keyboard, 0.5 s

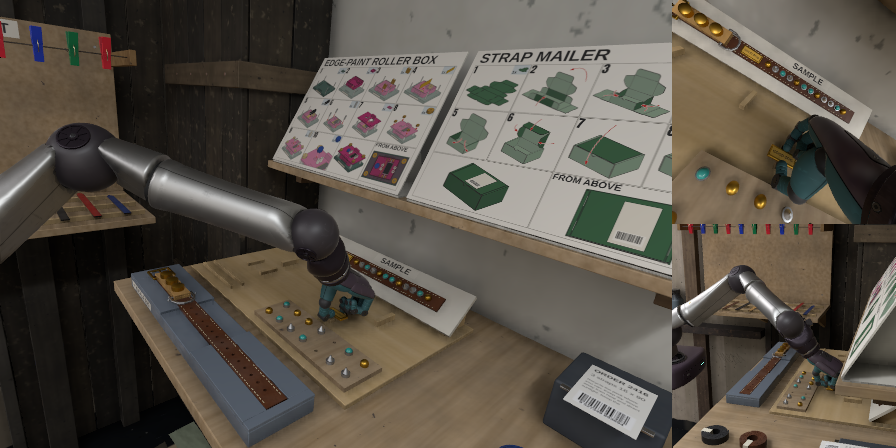R 35 388 650, -11 99 12, 75 0 66, 7, tips 18 31 106, 18 62 108, 6 43 72, -10 40 64, -21 39 57. Base. Camera 402, 2 30 95, 100 -8 0

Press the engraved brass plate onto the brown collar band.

> a34 r25 s5 x7 thumb 0 3 -1 index 0 -3 -2 middle 0 1 -4 ring 0 1 -3 little -1 1 -2
